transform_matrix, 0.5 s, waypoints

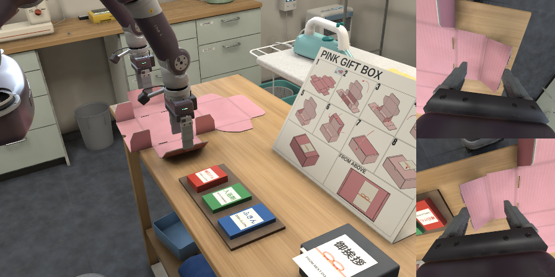R 484 -104 60, 0 4 -100, 9 99 4, 79. L 522 278 62, 0 -3 -100, 10 99 -3, 79. Base. Camera 122 -992 596, 39 78 -50, 87 -48 -7
right matrix: -0.996 0.095 0.002 0.484 0.095 0.995 0.037 -0.104 0.001 0.037 -0.999 0.060; gripper: 0.079
left matrix: -0.995 0.096 0.003 0.522 0.096 0.995 -0.030 0.278 -0.006 -0.030 -1.000 0.062; gripper: 0.079
base: 0.000 0.000 0.000

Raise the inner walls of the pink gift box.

right matrix: -0.996 0.093 0.010 0.483 0.093 0.986 0.139 -0.127 0.003 0.139 -0.990 0.025; gripper: 0.078
left matrix: -0.995 0.097 -0.011 0.524 0.098 0.986 -0.136 0.302 -0.003 -0.136 -0.991 0.025; gripper: 0.078
